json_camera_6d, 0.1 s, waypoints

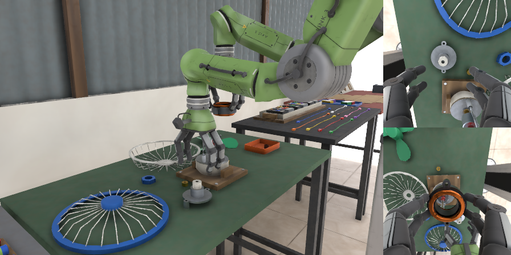R 104 -73 940, 2 97 24, 74 14 -65, 66, tips 19 -41 146, 18 40 146, -18 40 146, -18 -41 146. L 20 94 800, 2 97 24, -75 -15 65, 84, tips 18 50 146, 18 -50 146, -18 -50 146, -18 49 146. Base. Camera 1143, -1 -97 -23
{"right": {"position": [0.104, -0.073, 0.940], "rotation": [0.667, -0.187, 0.721, 0.744, 0.144, -0.652], "gripper": 0.066, "thumb": [0.019, -0.041, 0.146], "index": [0.018, 0.040, 0.146], "middle": [-0.018, 0.040, 0.146], "ring": [-0.018, -0.041, 0.146]}, "left": {"position": [0.020, 0.094, 0.800], "rotation": [-0.661, 0.189, -0.726, -0.750, -0.145, 0.646], "gripper": 0.084, "thumb": [0.018, 0.050, 0.146], "index": [0.018, -0.050, 0.146], "middle": [-0.018, -0.050, 0.146], "ring": [-0.018, 0.049, 0.146]}, "base": [0.000, 0.000, 0.000]}

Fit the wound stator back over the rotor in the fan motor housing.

{"right": {"position": [0.074, -0.070, 0.930], "rotation": [0.669, -0.184, 0.720, 0.743, 0.152, -0.652], "gripper": 0.051, "thumb": [0.019, -0.022, 0.143], "index": [0.018, 0.008, 0.139], "middle": [-0.018, 0.009, 0.139], "ring": [-0.018, -0.007, 0.138]}, "left": {"position": [0.012, 0.120, 0.784], "rotation": [-0.660, 0.183, -0.729, -0.751, -0.142, 0.645], "gripper": 0.084, "thumb": [0.018, 0.050, 0.146], "index": [0.018, -0.050, 0.146], "middle": [-0.018, -0.049, 0.146], "ring": [-0.018, 0.049, 0.146]}, "base": [0.000, 0.000, 0.000]}
